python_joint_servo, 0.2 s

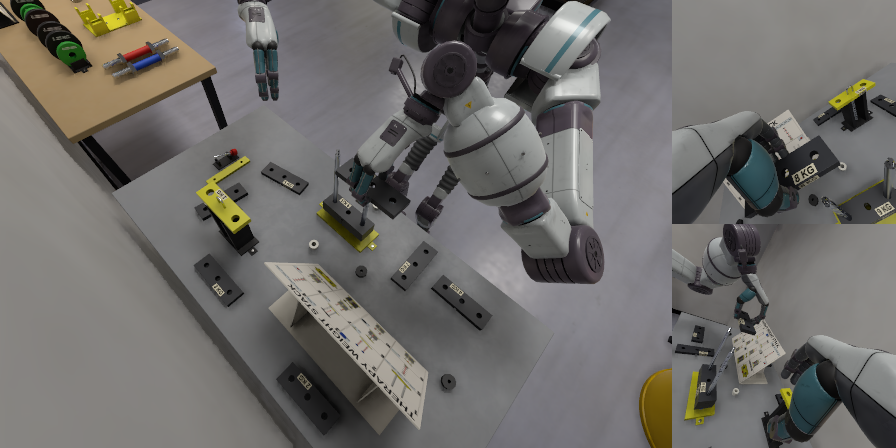R joints 149 83 -106 123 113 -47 -14, 603 -272 389, 20 23 -95, 59 75 31, 66, tips 21 14 153, 29 101 155, 6 101 155. L joints 97 35 -46 128 53 -116 64, 629 88 353, 1 0 -100, -100 2 -1, 50, tips 22 -21 153, 30 -91 154, 6 -91 154. Torso joints 436. Base. Camera 985 303 881, -38 -33 -87, -70 72 3
right.servo_j([2.595, 1.446, -1.846, 2.155, 1.971, -0.815, -0.249])
right.gripper.move(0.066)
right.move_thumb(0.021, 0.014, 0.153)
right.move_index(0.029, 0.101, 0.155)
right.move_middle(0.006, 0.101, 0.155)
left.servo_j([1.687, 0.615, -0.797, 2.229, 0.933, -2.017, 1.117])
left.gripper.move(0.050)
left.move_thumb(0.022, -0.021, 0.153)
left.move_index(0.030, -0.091, 0.154)
left.move_middle(0.006, -0.091, 0.154)
torso.move(0.436)
base.move(0.000, 0.000, 0.000)

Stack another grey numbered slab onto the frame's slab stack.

right.servo_j([2.594, 1.448, -1.846, 2.156, 1.972, -0.813, -0.250])
right.move_thumb(0.021, 0.015, 0.153)
left.servo_j([1.826, 0.558, -0.942, 2.232, 1.012, -2.019, 1.296])
left.gripper.move(0.035)
left.move_thumb(0.026, -0.059, 0.143)
left.move_index(0.030, -0.068, 0.148)
left.move_middle(0.006, -0.078, 0.150)
